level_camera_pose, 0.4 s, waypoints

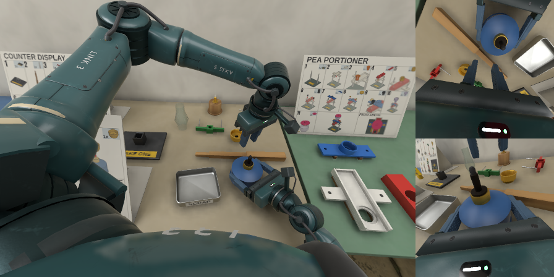R 123 478 324, -53 24 81, 84 0 55, 96. L 125 387 370, -7 99 12, -86 0 -52, 32. Base. Head 32 46. Camera 512, 0 72 70, 100 0 0
R531619331447524581584500555096 L531597343493599512414500448032 B500500500 E500500

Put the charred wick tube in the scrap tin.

R531619331447524581584500555084 L532593330493599516408500461032 E499500
